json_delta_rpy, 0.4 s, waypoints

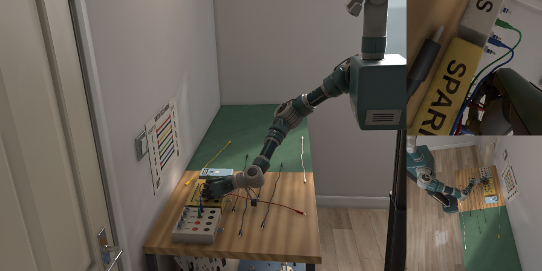R 667 -33 61, 78 -53 -34, 57 82 2, 0, tips 17 36 106, 19 55 108, 7 43 66, -9 40 58, -21 39 53. Base. Camera 318 1413 851, 21 -91 -34, -98 -20 -8

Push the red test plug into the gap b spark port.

{"arm": {"position": {"x": 1.0, "y": -0.5, "z": 15.4}, "rotation": {"roll": 0.0, "pitch": -0.2, "yaw": -0.1}, "thumb": {"thumb_x": 4.1, "thumb_y": 26.9, "thumb_z": -19.9}, "index": {"index_x": 6.0, "index_y": -24.8, "index_z": -20.2}, "middle": {"middle_x": 0.0, "middle_y": 1.0, "middle_z": -3.1}, "ring": {"ring_x": -1.0, "ring_y": 1.5, "ring_z": -1.5}, "little": {"little_x": 0.1, "little_y": 0.8, "little_z": -0.9}}, "base": {"forward": 0.1, "left": 0.1, "turn_left": 0.0}}
